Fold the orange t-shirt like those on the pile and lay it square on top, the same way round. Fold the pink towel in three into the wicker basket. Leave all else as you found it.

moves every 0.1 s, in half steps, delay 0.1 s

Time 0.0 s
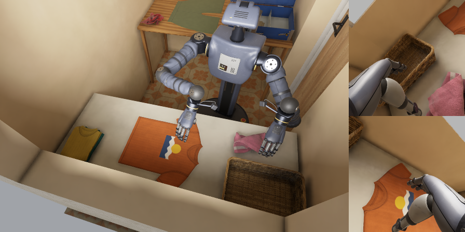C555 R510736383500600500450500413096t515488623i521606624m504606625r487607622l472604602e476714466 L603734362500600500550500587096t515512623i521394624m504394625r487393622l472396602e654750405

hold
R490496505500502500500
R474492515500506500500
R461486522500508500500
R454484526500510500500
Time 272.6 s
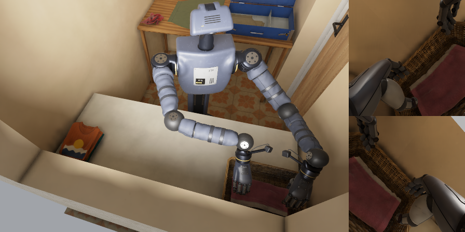C555 R568741316500600496497496400061t515509625i521585625m504585625r487585622l472589609e492694372 L614741303498600496548504588061t515491624i521415625m504415625r487415621l472412609e636721398

R480464520497498500500t501492500i500508500m500508500r500508500l500506498 L494468513496498502500t500506500i500495500m500494500r500494500l500495498
R476464522496498499500t501496500i500504500m500504500r500504500l500504499e464478493 L493470515496496502500t500503500i500497500m500497500r500497500l499495498
R471470525494498500500t500493500i500507500m500508500r500507500l500506497 L491470516496496502500t500507500i500493500m500493500r500493500l500493498
R468474528497496500500 L489472519496496502500t500503500i500497500m500497500r500497500l499495498
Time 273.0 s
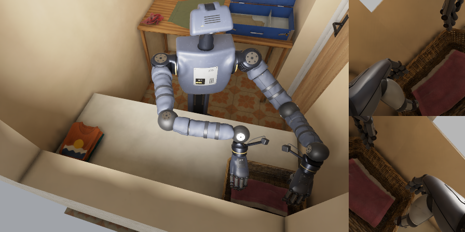C555 R564733320500600492499492400075t515502625i521592626m504592625r487593622l472594607e485690371 L613735305497600494546507589072t515497624i521410625m504410625r487409622l473410609e638721400

R466476531497496500500t500494500i500506500m500506500r500506500l500506498 L486474520496496502500t500507500i500493500m500493500r500493500l499493497
R463478531497496500500t500496500i500505500m500504500r500505500 L485476521499496502500t500503500i500497500m500497500r500497500
R461480533499496502500t500495500i500505500m500504500r500505500l499506497 L482478524499496502500t500506500i500494500m501494500r500494500l500494498
R460482534500494500500t500496499i500504500m500504500r500504500l499504498 L479478527499494502500l500497499
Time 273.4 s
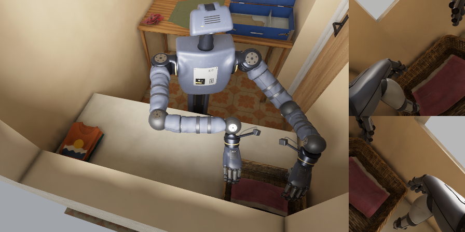C555 R556728327500599489501489401089t515495625i521599626m504598625r487599622l473598606e475688371 L610729309496600491543510590085t515503624i521403625m503403625r487403622l472404606e640721402

R459484533498494499500t500496499m500504500r500503500 L479482527499494502500t500505499m500494500r501495500l500496498
R459486533497496500500t500496499i500503499m501504500r500504500l500503499 L479484527497496500500t500503500i500497500
R461490533e456488505 L478488526497496500500t501504499i500496499m500496500r500496500l500496498
R463494531499496502500t500498500i500504499m500503500r500503500l500502499e459492507 L479490524499496502500m500498500e507504511
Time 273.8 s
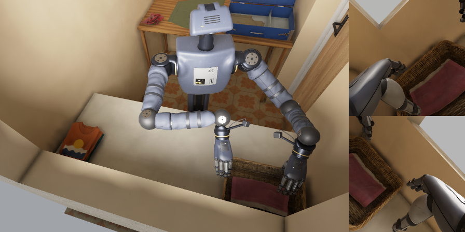C555 R547724334501599487505487401096t515490624i521602625m504603625r487604622l472602603e465687371 L606725315496599489539512591095t515508624i521399625m504397625r488398622l472399604e642723405

R467498527e459500507 L482492521499498502500t500503499i500497499m500497500r500496500l500497498
R472498524500498500500 L484492518499498502500
R484502515 L490500512
hold
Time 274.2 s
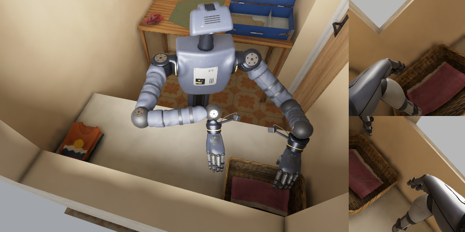C555 R540723340501599486507486401096t515488623i521606624m504606625r487607622l472604602e457687373 L602723320495599487537514592096t515512623i522394624m504394625r488393622l472398603e643724407

R501500498 L501500498500500500500
hold
hold
L499500502
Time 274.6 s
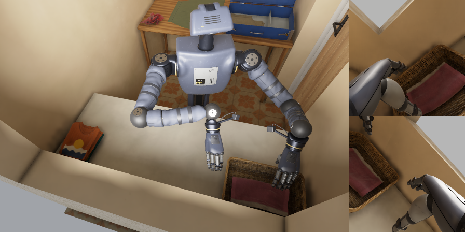C555 R540723340501599487507486401096t515488623i521606624m504606625r487607622l472604602e456687373 L602723320495599487537514592096t515512623i522394624m504394625r488393622l473398604e643724407

hold
hold
hold
B496500500
B485500500
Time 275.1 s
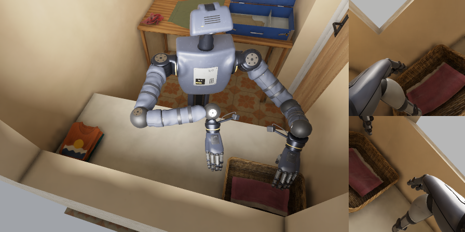C555 R540723340501599486507486401096t515488623i521606624m504606625r487607622l472604602e456687373 L602723320495599487537514592096t515512623i522394624m504394625r488393622l473398604e643724407

B469500500
B456500500
B447500500
B444500500
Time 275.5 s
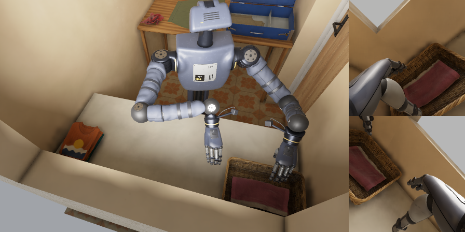C555 R539724351501599487507487401096t515488623i521606624m504606625r487607622l472604602e456687385 L601724331495599488537513592096t515512623i522394624m504394625r488393622l472398603e643724418

B448500499
B457500499
B470500500
B485500500
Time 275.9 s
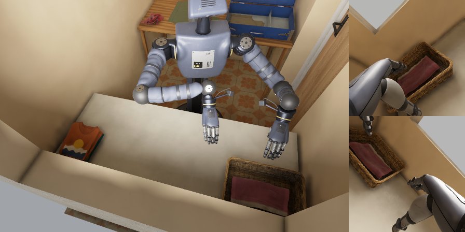C555 R539723375501599486507486401096t515488623i521606624m504606625r487607622l472604602e455687407 L601723355495599487537514592096t515512623i522394624m504394625r488393622l472398603e642724440

hold
hold
hold
hold
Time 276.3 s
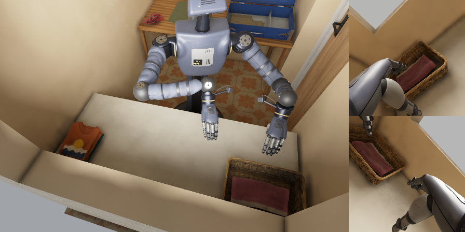C555 R539723378501599486507486401096t515488623i521606624m504606625r487607622l472604602e455687411 L600723358495599487537514592096t515512623i522394624m504394625r488393622l472397603e642724444

hold
hold
hold
hold
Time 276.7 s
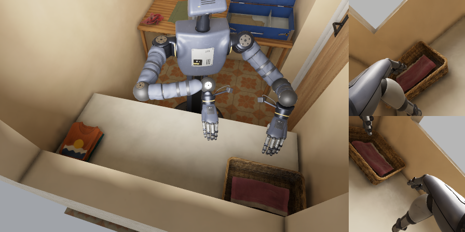C555 R539723378501599486507486401096t515488623i521606624m504606625r487607622l472604602e455687411 L600723358495599487537514592096t515512623i522394624m504394625r488393622l472397603e642724444

hold
hold
hold
hold
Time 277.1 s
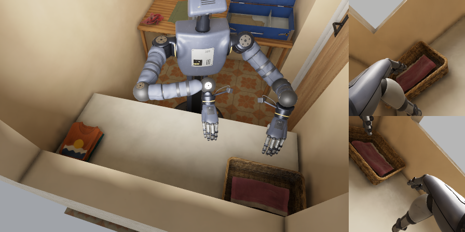C555 R539723378501599486507486401096t515488623i521606624m504606625r487607622l472604602e455687411 L600723358495599487537514592096t515512623i522394624m504394625r488393622l472397603e642724444

hold
hold
hold
hold
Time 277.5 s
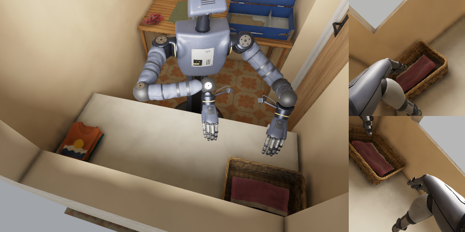C555 R539723378501599486507486401096t515488623i521606624m504606625r487607622l472604602e455687411 L600723358495599487537514592096t515512623i522394624m504394625r488393622l472397603e642724444

hold
hold
hold
hold
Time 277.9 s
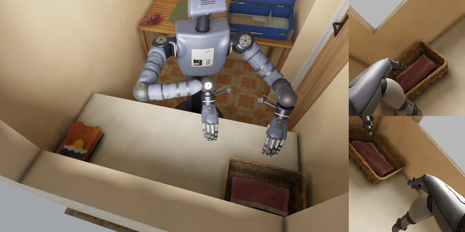C555 R539723378501599486507486401096t515488623i521606624m504606625r487607622l472604602e455687411 L600723358495599487537514592096t515512623i522394624m504394625r488393622l472397603e642724444

hold
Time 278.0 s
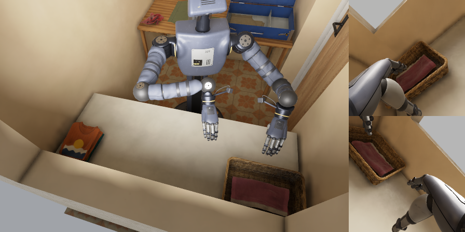C555 R539723378501599486507486401096t515488623i521606624m504606625r487607622l472604602e455687411 L600723358495599487537514592096t515512623i522394624m504394625r488393622l472397603e642724444

hold
hold
hold
hold
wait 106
done
